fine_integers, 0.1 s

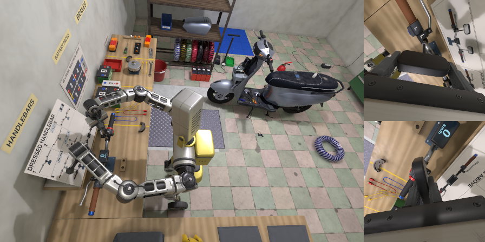R 553 -126 338, 0 0 -100, 69 72 0, 17. L 555 120 339, 1 0 -100, 73 -68 1, 99. Base. Camera 192 470 1353, -12 -54 -83, -99 3 12
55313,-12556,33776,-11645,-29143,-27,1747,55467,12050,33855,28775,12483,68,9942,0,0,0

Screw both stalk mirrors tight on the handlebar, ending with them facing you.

55318,-12564,33793,-18241,-25544,-39,0,55391,11987,33870,31012,5163,2,8954,0,0,-3
